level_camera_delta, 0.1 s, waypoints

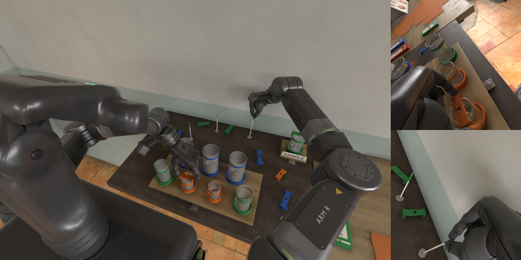R 216 515 642, -2 100 7, -29 -7 95, 0, tips 15 38 125, 17 53 126, 7 44 74, -10 40 66, -22 39 59. L -62 571 389, -3 100 -9, -92 0 39, 37, tips 15 -10 124, 15 -81 126, 7 -45 65, -10 -42 58, -22 -41 52. Base. Camera 652, -4 68 74, 100 6 0

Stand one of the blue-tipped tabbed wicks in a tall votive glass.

R500494500500500500500t500501499i501498499m500500499r500500499l500500500 L500468507501500500504t500502500i500496500m500501508r500501506l500501504 B500500500
